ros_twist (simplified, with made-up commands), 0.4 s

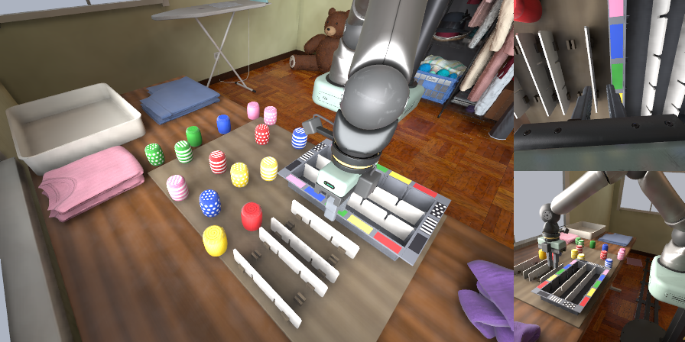R 569 290 93, 0 2 -100, -100 0 0, 22. Camera 862 387 450, -49 -53 -69, -73 69 -1

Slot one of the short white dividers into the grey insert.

twist: {linear: {x: 0.025, y: 0.005, z: -0.016}, angular: {x: -0.03, y: 0.01, z: 0.00}}
gripper: {position: 0.022}
